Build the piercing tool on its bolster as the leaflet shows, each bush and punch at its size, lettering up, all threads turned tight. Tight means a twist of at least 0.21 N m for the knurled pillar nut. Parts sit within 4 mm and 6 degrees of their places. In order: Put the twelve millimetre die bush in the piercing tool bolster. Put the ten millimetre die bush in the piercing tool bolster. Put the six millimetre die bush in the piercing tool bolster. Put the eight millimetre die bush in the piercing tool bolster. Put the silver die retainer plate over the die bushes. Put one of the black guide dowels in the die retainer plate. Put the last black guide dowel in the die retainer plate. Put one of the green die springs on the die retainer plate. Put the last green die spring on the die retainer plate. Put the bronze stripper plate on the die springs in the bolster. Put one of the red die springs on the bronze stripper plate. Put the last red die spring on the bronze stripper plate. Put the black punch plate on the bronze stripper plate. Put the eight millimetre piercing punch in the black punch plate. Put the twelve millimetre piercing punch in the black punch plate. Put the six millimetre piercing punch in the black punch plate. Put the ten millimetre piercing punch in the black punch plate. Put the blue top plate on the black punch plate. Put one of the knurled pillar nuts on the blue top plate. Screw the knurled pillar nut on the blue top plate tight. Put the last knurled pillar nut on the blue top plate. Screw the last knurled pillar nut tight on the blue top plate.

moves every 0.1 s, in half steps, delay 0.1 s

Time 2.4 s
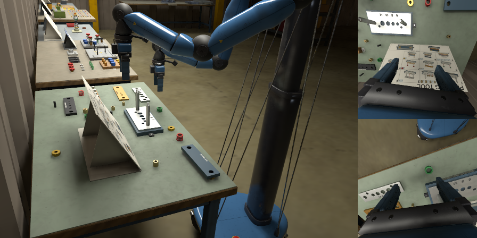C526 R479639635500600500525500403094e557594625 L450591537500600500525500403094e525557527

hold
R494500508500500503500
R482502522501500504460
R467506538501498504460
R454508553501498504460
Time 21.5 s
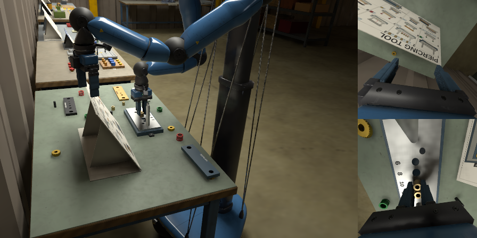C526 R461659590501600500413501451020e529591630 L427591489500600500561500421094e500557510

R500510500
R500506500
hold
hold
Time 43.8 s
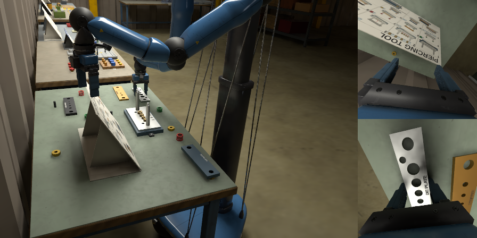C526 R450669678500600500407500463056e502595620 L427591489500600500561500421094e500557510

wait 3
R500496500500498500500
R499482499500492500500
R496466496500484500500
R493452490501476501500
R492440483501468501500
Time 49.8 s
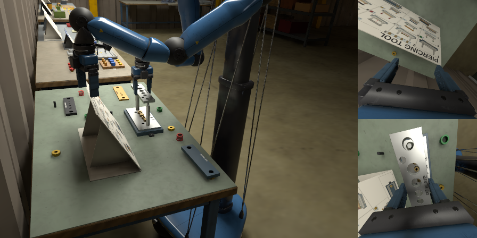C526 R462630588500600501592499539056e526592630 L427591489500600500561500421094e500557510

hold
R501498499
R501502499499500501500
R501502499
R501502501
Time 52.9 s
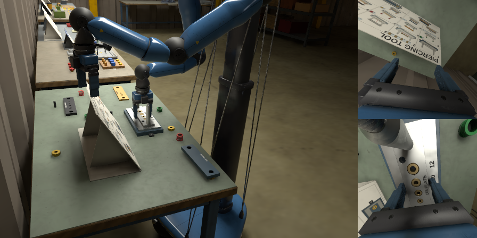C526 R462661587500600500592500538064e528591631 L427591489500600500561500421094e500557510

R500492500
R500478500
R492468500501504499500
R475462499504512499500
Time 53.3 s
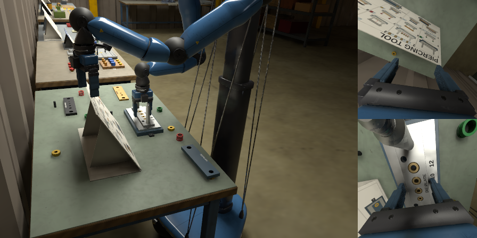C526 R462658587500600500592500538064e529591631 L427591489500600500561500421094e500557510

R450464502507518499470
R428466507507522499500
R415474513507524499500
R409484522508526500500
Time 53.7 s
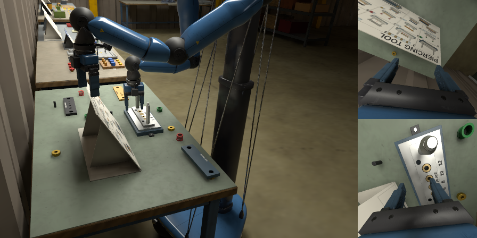C526 R450650588501600504597498524055e521594625 L427591489500600500561500421094e500557510

R411492525510526502500
R418498526508524503500
R430504527506522503500
R442508526506522503500
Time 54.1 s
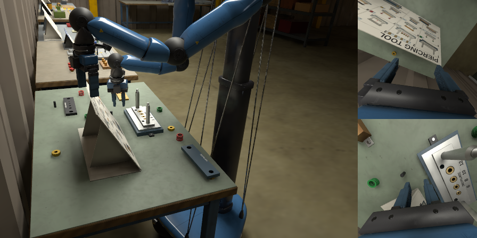C526 R430649594502600510600498505034e506596616 L427591489500600500561500421094e500557510

R457510521507520505500
R470512514506516503500
R483510508504510502500
R491504502
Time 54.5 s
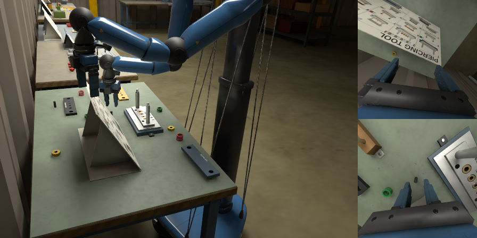C526 R422652598502599513600499491034e498595614 L427591489500600500561500421094e500557510

hold
R503500500
hold
R500510500500500500491
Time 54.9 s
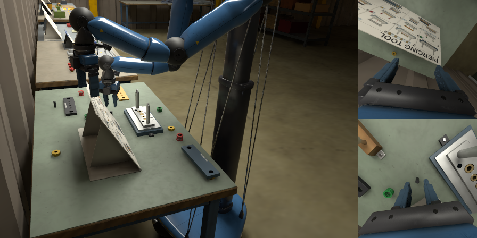C526 R421653598502599514600500491034e497595613 L427591489500600500561500421094e500557510

R499528499
R499538499
R499536499
R500526500
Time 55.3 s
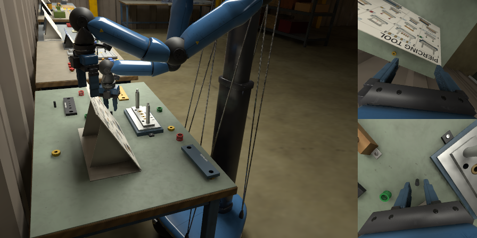C526 R421659598502599514600500490028e496595613 L427591489500600500561500421094e500557510

R500518500
R503510500
R500504500
R500500500
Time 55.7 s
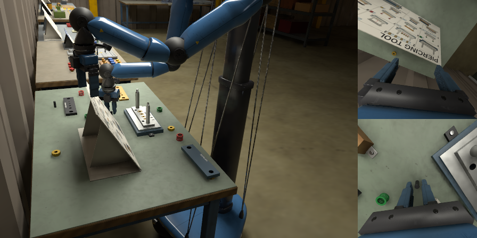C526 R421662598502599514600500491025e496595613 L427591489500600500561500421094e500557510

hold
R500500500500502500475
hold
hold
hold
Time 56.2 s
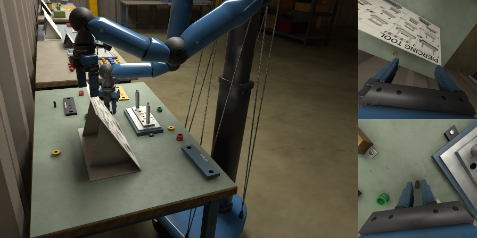C526 R421663598502599514599500490016e496595613 L427591489500600500561500421094e500557510

hold
hold
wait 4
R503484500
R508466500
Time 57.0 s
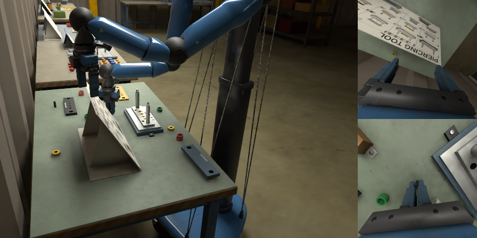C526 R421662598502599514599500490010e496595613 L427591489500600500561500421094e500557510

R523454498500502500500
R540448496500506500500
R560448491500506500500
R577456492500506500500
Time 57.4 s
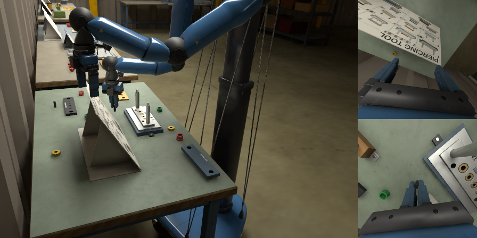C526 R427652597501599514599500487010e501595615 L427591489500600500561500421094e500557510

R584472499500508500500
R582490506
R567506514500504497500
R552514521
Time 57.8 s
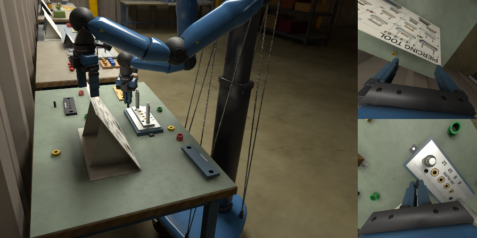C526 R445647597502599514599501483010e515595620 L427591489500600500561500421094e500557510

R536516521500502500500
R523512517
R511506509
hold
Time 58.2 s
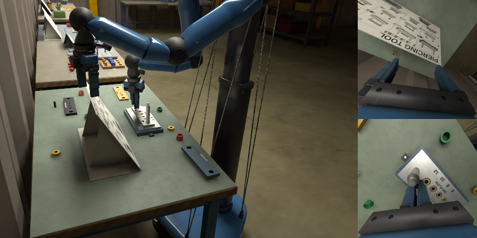C526 R452650601502599514598500482010e524593624 L427591489500600500561500421094e500557510

R500500500
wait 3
R500504500
R500510500
R500510500
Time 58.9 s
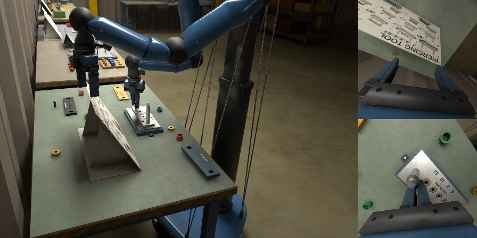C526 R452651601502599514598500482010e524593624 L427591489500600500561500421094e500557510

R499508501
R500508500
R500508500
hold
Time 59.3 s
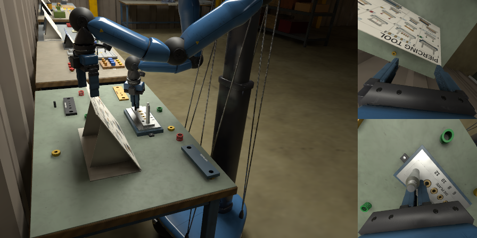C526 R452653601502599514598500482010e524593624 L427591489500600500561500421094e500557510

hold
hold
R500510500
R500520500
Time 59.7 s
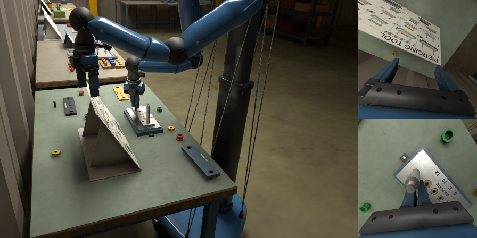C526 R452654602502599514598500482010e524593624 L427591489500600500561500421094e500557510

R500518500
R500512500
R500508500
R500506500
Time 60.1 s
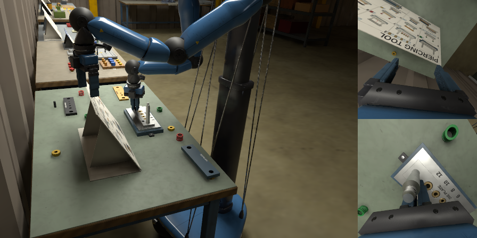C526 R452658602502599514598500482010e524593624 L427591489500600500561500421094e500557510

hold
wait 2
R500504500500500500510
hold
hold
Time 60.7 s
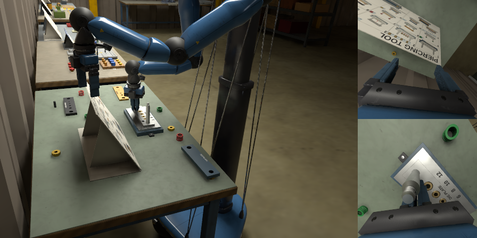C526 R452658602502599514598500481010e524593624 L427591489500600500561500421094e500557510

hold
hold
hold
R503492500
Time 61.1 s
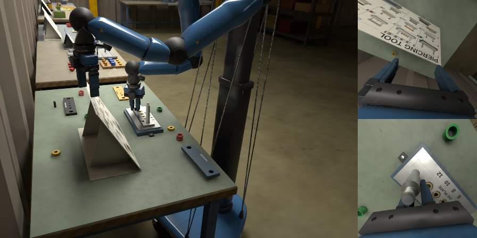C526 R452658601502599514598500481020e524593624 L427591489500600500561500421094e500557510

R501478501
R492470497499498499500
R478470491499492496500
R466474493500488494514
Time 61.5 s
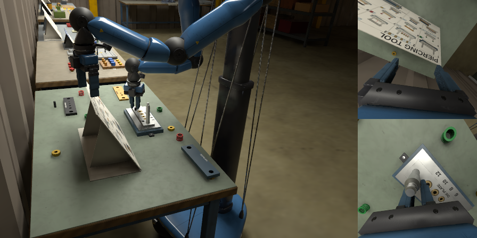C526 R451654601503599513598500482020e524593624 L427591489500600500561500421094e500557510

R453478502499484493500
R448482518497480494500
R448484535496476498500
R456488541497478503500
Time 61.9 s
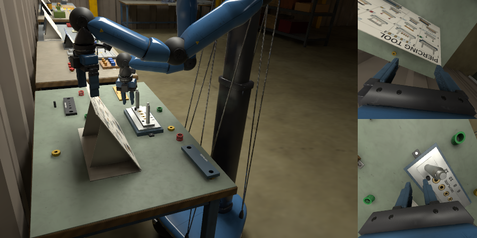C526 R442649602505599513600495494034e515595619 L427591489500600500561500421094e500557510

R470496538497482506500
R483504532498488507500
R492510521500492506500
R497510511
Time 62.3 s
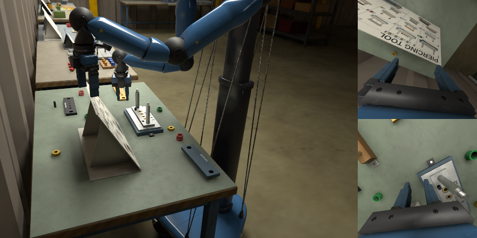C526 R434648610501599510600498508034e512595617 L427591489500600500561500421094e500557510

R500506506
hold
R500500500
hold
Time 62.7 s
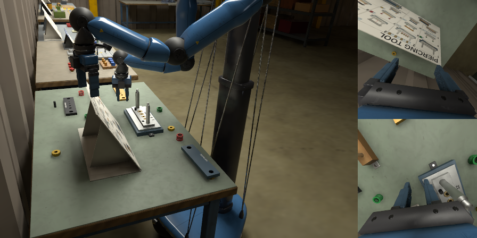C526 R434650612500599510599499510034e513595617 L427591489500600500561500421094e500557510

hold
hold
B497496507
B493490518
B488483530
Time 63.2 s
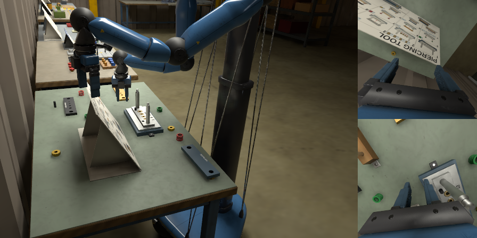C526 R433650611499599511599499512034e513595618 L428591488500600500562500422094e500557510

B483477541
B479472551
B477467558
B476464563
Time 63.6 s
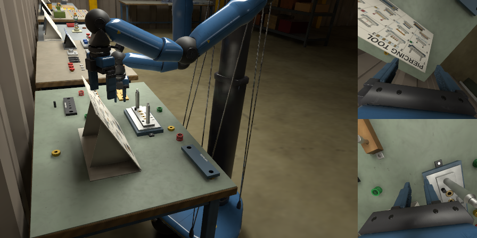C526 R430650608498599510597499525034e509595624 L442591485500600500572500431094e509557516

B475463566
B475463566
B476464564
B478467559
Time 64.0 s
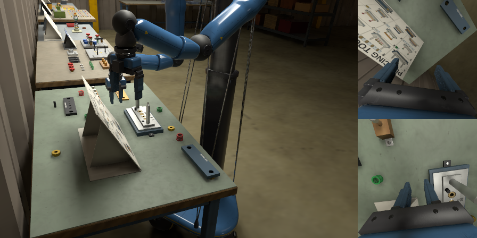C526 R426650602496599510590499544034e500595634 L462591485500600500585500447094e522557528

B480472551
B483477542
B487483532
B492489520
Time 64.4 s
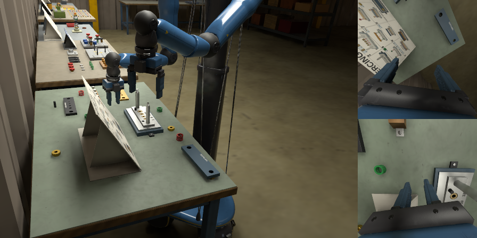C526 R424650598495599509582499557034e492595640 L477590487500600500592500460094e530557539

hold
hold
hold
hold
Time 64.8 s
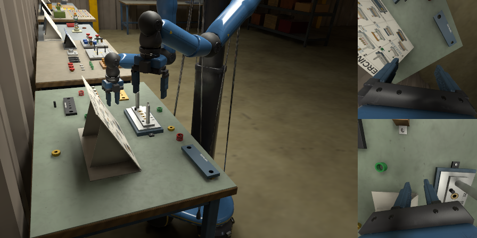C526 R424650597494599509581499559034e490595641 L479591487500600500593500462094e532557542

hold
hold
hold
hold
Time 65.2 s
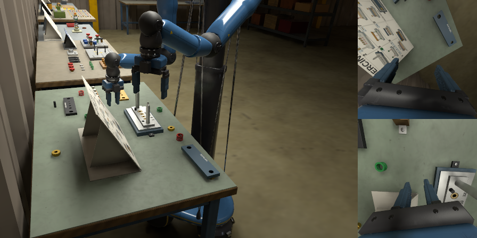C526 R424650597494599509581499559034e490595641 L480591487500600500593500462094e532557542

hold
hold
R483498499500498500500
R463496501500494500500
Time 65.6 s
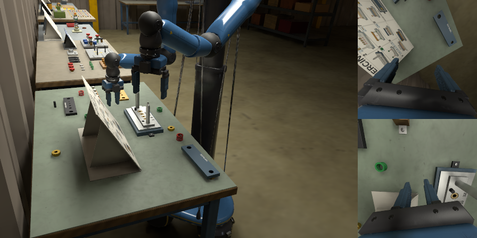C526 R423650597494599509581499559034e490595642 L480591487500600500593500462094e532557542

R446500506500490500500
R430504513500484500500
R416506521500480503500
R408508524500478503500
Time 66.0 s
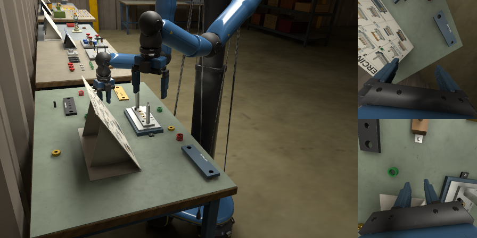C526 R410650599494599508575499566034e483596636 L479591487500600500593500462094e532557542

R407508529500480503500
R405504530500480503500
R405502530501480501500
R405500530501480501500
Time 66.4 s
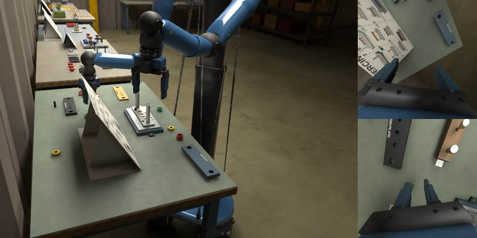C526 R389652605491599507563500577034e471594631 L480591487500600500593500462094e532557542

R405498530500480503500
R405496530501482504500
R405494530503482503500
R407494529501480501500
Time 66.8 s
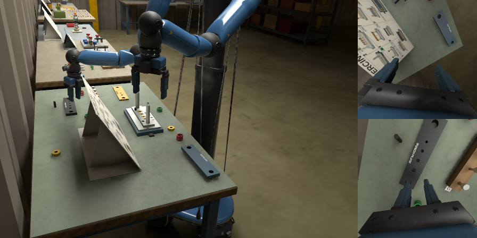C526 R368652612489599506551500586034e454590629 L479591487500600500593500462094e532557542

R411496527501482501500
R418498526501484501500
R430500524500486503500
R443502520500488503500
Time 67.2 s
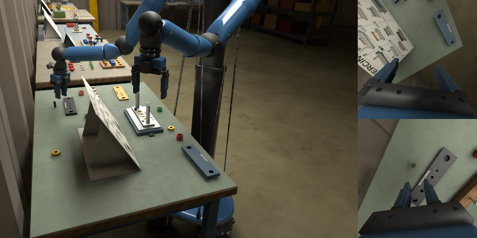C526 R349651618488599505539500592034e435581628 L479591487500600500593500462094e532557542

R458502514
R471502510
R486502505
hold
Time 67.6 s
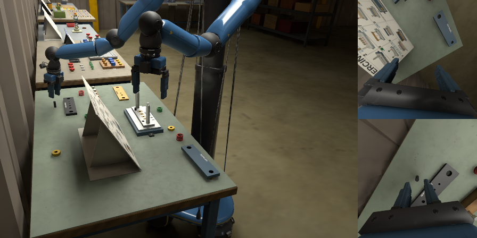C526 R340652621487599505535500594034e425574629 L479591487500600500593500462094e532557542

hold
R497518500500500500491
R494538500
R497540500
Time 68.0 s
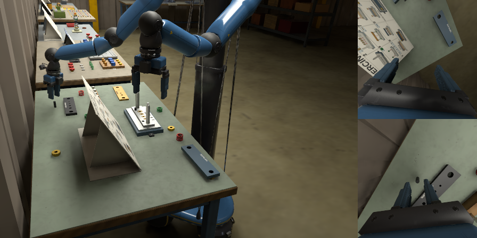C526 R340655621487599505535500594034e423572628 L480591487500600500593500462094e532557542

R499532501
R499522501
R500512500
R503506500
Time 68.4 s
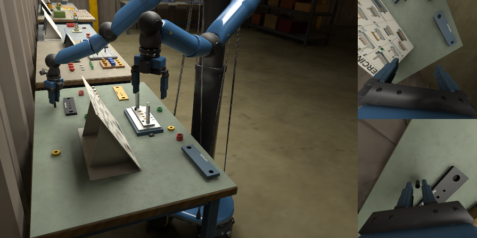C526 R339662621487599505535500593025e417566628 L479591487500600500593500462094e532557542

hold
hold
R500498500501500501475
hold
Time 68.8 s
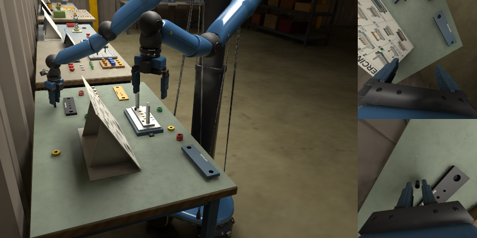C526 R339662621487599505536500593025e416565627 L480591487500600500593500462094e532557542

R500500500
hold
hold
hold
